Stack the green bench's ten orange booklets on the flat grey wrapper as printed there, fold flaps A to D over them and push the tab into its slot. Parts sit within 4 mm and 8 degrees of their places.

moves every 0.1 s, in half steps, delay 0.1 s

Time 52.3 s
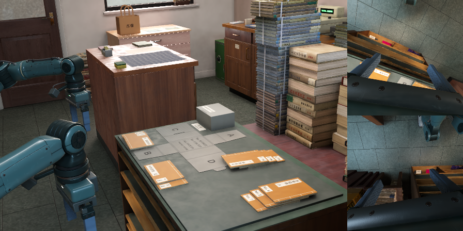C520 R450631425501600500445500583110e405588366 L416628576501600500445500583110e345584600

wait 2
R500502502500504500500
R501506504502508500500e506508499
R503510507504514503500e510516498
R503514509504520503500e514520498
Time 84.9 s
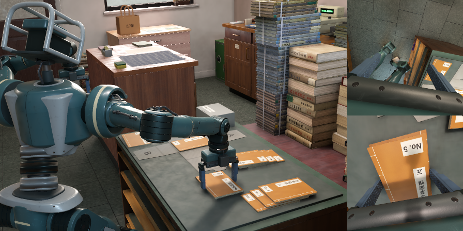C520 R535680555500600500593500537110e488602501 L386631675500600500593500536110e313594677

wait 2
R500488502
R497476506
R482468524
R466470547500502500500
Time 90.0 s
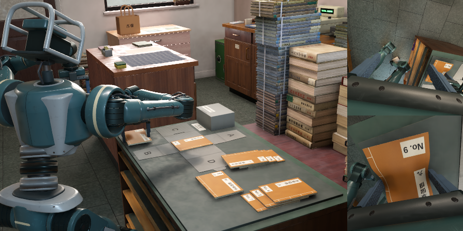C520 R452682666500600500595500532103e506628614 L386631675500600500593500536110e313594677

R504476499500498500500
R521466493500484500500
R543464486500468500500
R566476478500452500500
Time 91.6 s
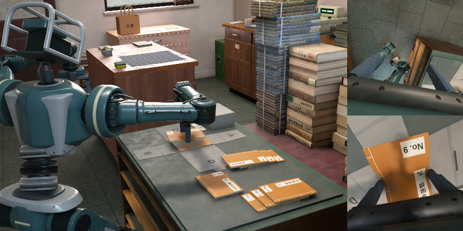C520 R511675647500600500472500596103e524619573 L386631675500600500593500536110e313594677

R528510492500478498500
R511510496
R502504498
R500500500500500500500
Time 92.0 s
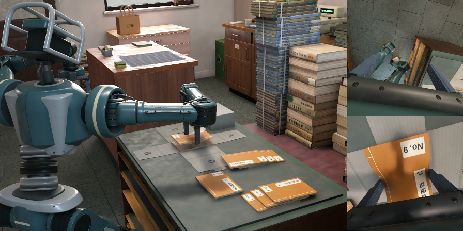C520 R515676645500600500463500593103e524619571 L386631675500600500593500536110e313594677

hold
R500500502
R497506508500498500500
R496514512
R496518510
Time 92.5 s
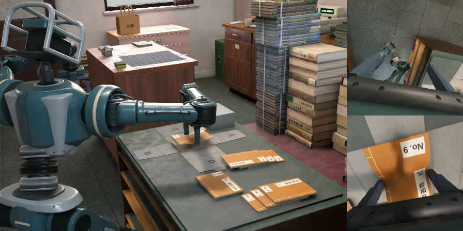C520 R514678647500600500462500593103e524620572 L386631675500600500593500536110e313594677

R499516504500500500507
R500510500
hold
R500500500
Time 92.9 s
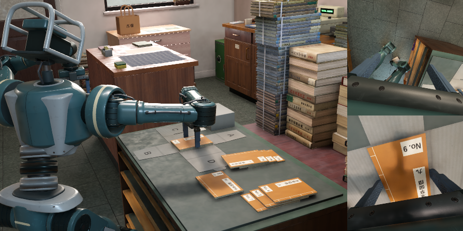C520 R514680647500600500462500593110e524621573 L386631675500600500593500536110e313594677

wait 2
R500488500
R502474498500504500500
R510466489500520500500
R520468479500538500500
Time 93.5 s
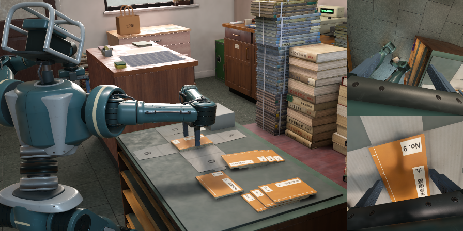C520 R515676647500600500465500594110e524619572 L386631675500600500593500536110e313594677

R529480470500554500500
R534492465500564500500
R536500463500570500500
R536500465500570500500
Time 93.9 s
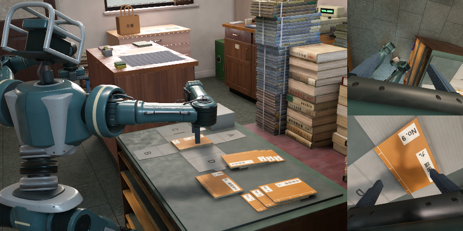C520 R521673640500600500506500600110e524618564 L386631675500600500593500536110e313594677

R536500463500570500500
R536500463500570500500
R536500463500570500500
R536500463500568500500
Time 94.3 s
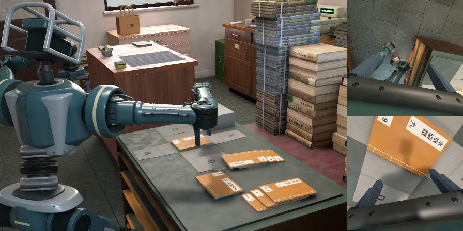C520 R529673632500600500555500583110e523617556 L386631675500600500593500536110e313594677

R536500463500568500500
R536498463500570500500
R534500463498570500500
R534500463498570500500
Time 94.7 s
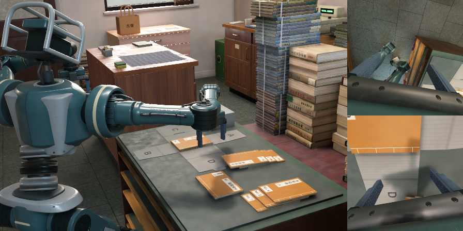C520 R537672624500600500589500545110e522615550 L386631675500600500593500536110e313594677

R536500463500568500500
R536500463500568500500
R536500463500570500500
R536500463500570500500
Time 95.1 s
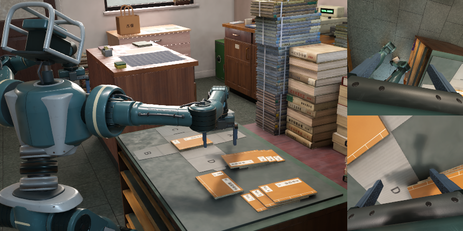C520 R544673616500600500600500495110e521614544 L386631675500600500593500536110e313594677

R536500463500568500500
R536498465500568500500
R536498463498570500500
R536500463498570500500
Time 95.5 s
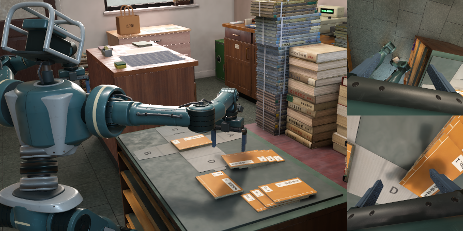C520 R552672608499600500584501446110e520612540 L386631675500600500593500536110e313594677

R536500463498570498500
R534500463500568498500e496500485
R532502466500564500500e498502488
R529502470500556500500e499502492
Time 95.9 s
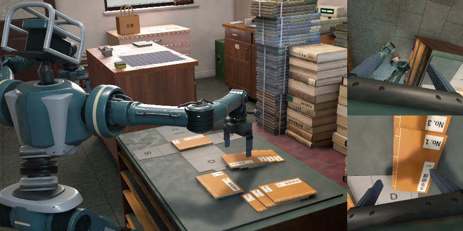C520 R560672600500600500546500411110e519612537 L386631675500600500593500536110e313594677

R522506479500538500500e501500496
R512512488500522500500
R505510495500510500500
hold
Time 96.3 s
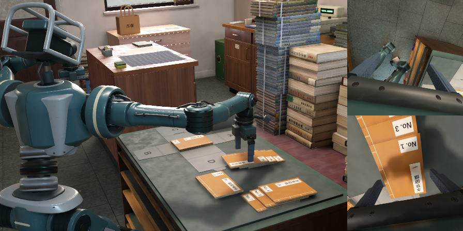C520 R564674596500600500522500402110e518612537 L386631675500600500593500536110e313594677

R500500500
hold
R500500502
R501502504
R501506508500498500500
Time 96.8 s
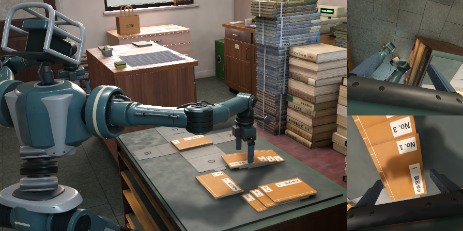C520 R564674597500600500522500402110e519612537 L386631675500600500593500536110e313594677

R500508510
R502508510500498500500
hold
hold
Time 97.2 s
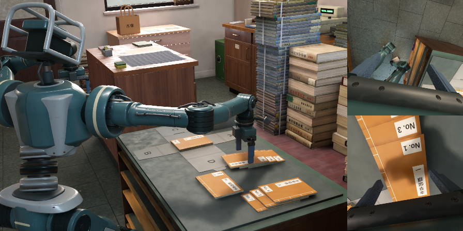C520 R564676598500600500523500403110e519613539 L386631675500600500593500536110e313594677

hold
R500506500
R500514500
R500516500
R498514500
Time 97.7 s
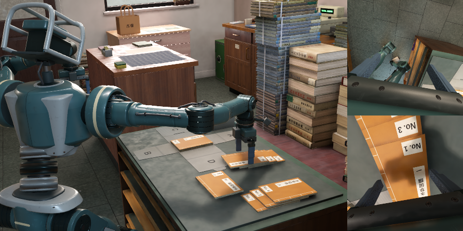C520 R564678598500600500523500403110e519613539 L386631675500600500593500536110e313594677

hold
R500502500
hold
R500500500500500500492
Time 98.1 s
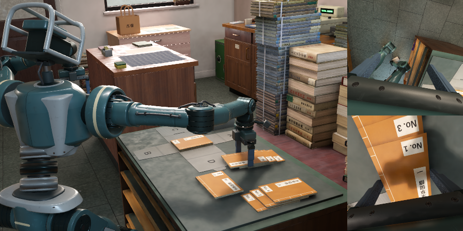C520 R564679598500600500523500403110e519613539 L386631675500600500593500536110e313594677

R500500500
hold
hold
hold
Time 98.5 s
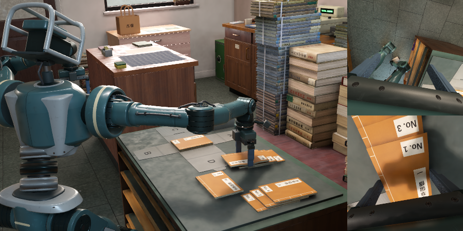C520 R564679598500600500523500403103e519613539 L386631675500600500593500536110e313594677

hold
R500486500
R498474502500496500500
R480466511500480498500
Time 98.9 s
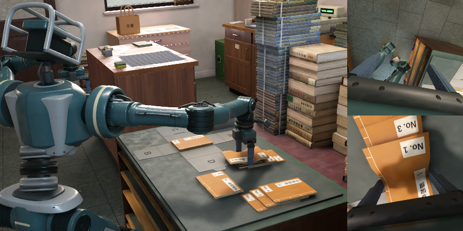C520 R564676598500600500524500403103e519613539 L386631675500600500593500536110e313594677

R460468524500462500500
R440480535500446500500
R429494539500436500500
R425500541500432500500
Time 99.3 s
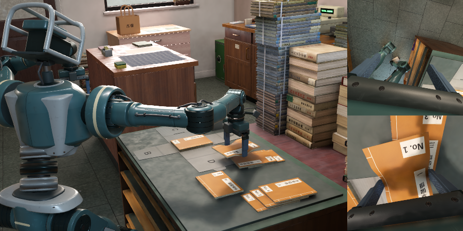C520 R552672605500600500558500419103e519612538 L386631675500600500593500536110e313594677

R424500543500432502500
R424500545500430502500
R426500543500430500500
R424500543500432500500
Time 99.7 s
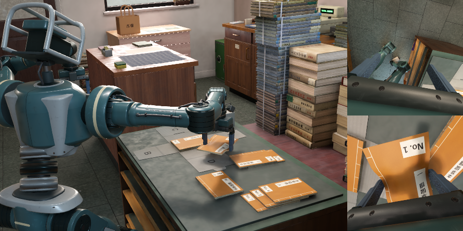C520 R536672615500600500591500458103e520613541 L386631675500600500593500536110e313594677

R424500543500432502500
R426500543500432502500e513506536
R426500543500432500500e512504540
R424500543502430500500e511506546
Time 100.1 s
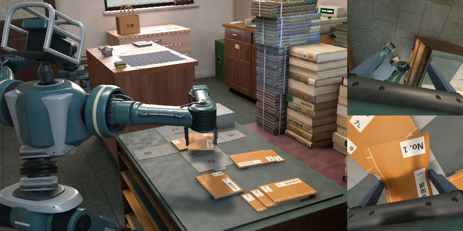C520 R520672624501600500600500508103e522615549 L386631675500600500593500536110e313594677

R424502543500430502500e511508548
R426500543500432502500
R426500543500432500500
R424500543500432500500
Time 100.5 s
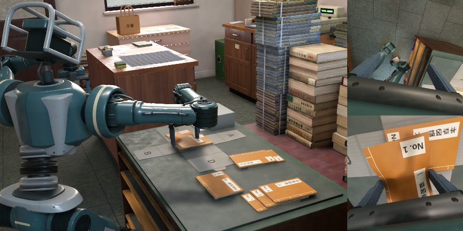C520 R504672633500600500582500557103e524617561 L386631675500600500593500536110e313594677

R424500543500432502500
R426500543502432502500
R426502543502432500500
R424500543500430500500e488504579
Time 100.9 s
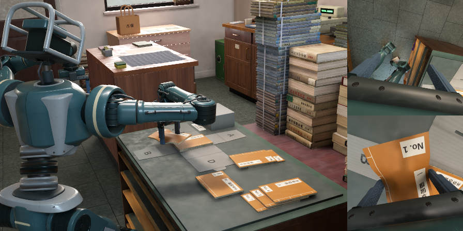C520 R487673643500600500543500590103e523620577 L386631675500600500593500536110e313594677

R426500543500430500500e484502578
R426502543500432500500e480502578
R426506543500432502500
R431510540500436502500
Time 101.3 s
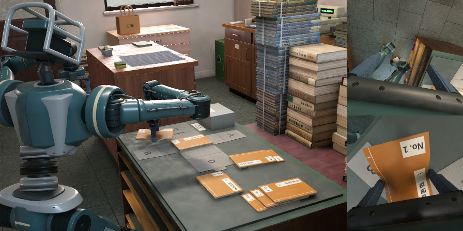C520 R471673652500600500492500600103e518620594 L386631675500600500593500536110e313594677

R440516533502446500500
R460522522502464500500
R480524511500482500500
R493516503500494500500
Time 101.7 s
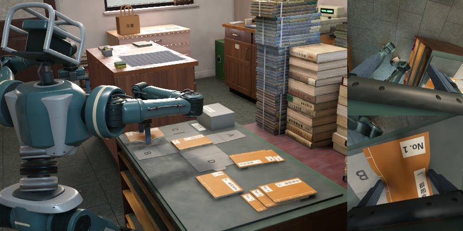C520 R462678657500600500464500593103e514623603 L386631675500600500593500536110e313594677

hold
hold
hold
R502506502
R502514502
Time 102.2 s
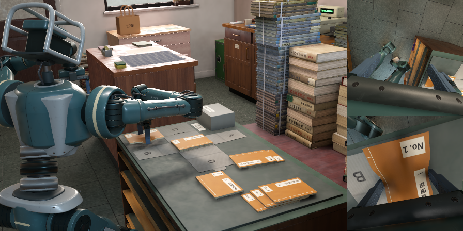C520 R462678657500600500464500593103e514623603 L386631675500600500593500536110e313594677

R500518500
R500516500500500500507
hold
hold
